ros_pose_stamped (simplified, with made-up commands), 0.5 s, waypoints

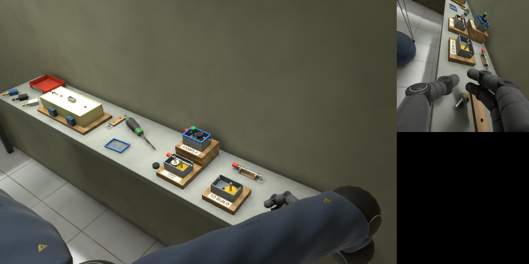R 544 -816 68, 36 76 -54, 90 -14 41, 13, tips 0 -18 176, 15 17 178, -15 17 178. Base. Camera -1 -1021 758, 63 49 -60, 59 -81 -4
pose: {position: {x: 0.5443, y: -0.8164, z: 0.0683}, orientation: {x: -0.604, y: -0.638, z: -0.455, w: 0.145}}
gripper: {position: 0.0128}
thumb: {thumb_x: 0.0000, thumb_y: -0.0183, thumb_z: 0.1765}
index: {index_x: 0.0152, index_y: 0.0174, index_z: 0.1776}
middle: {middle_x: -0.0152, middle_y: 0.0167, middle_z: 0.1780}
base: {forward: 0.0000, left: 0.0000, turn_left: 0.000}

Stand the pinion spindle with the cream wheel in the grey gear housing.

pose: {position: {x: 0.5306, y: -0.8528, z: 0.0552}, orientation: {x: -0.678, y: -0.475, z: -0.554, w: 0.088}}
gripper: {position: 0.0130}
thumb: {thumb_x: 0.0000, thumb_y: -0.0192, thumb_z: 0.1762}
index: {index_x: 0.0152, index_y: 0.0175, index_z: 0.1776}
middle: {middle_x: -0.0152, middle_y: 0.0164, middle_z: 0.1778}
